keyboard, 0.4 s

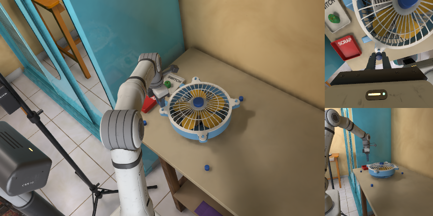R -158 948 776, 1 100 1, 53 1 -85, 17. Camera 1095, -12 78 61, 99 16 0

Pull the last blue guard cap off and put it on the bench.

> a3 r2 s3 x17
